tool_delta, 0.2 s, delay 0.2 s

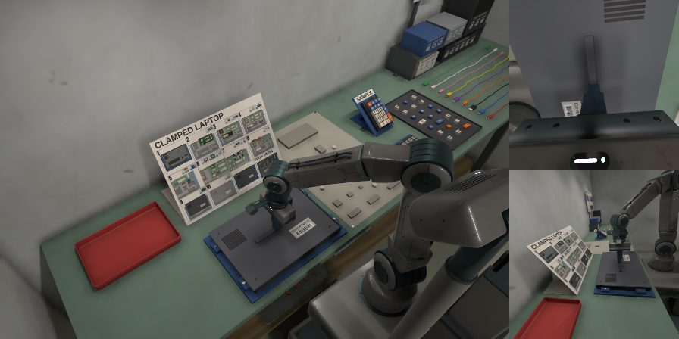R 49 922 627, 0 100 0, -60 0 80, 0. Base. Camera 986, -1 73 68, 100 2 0

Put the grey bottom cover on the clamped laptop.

R479504488500500502501 B500500500
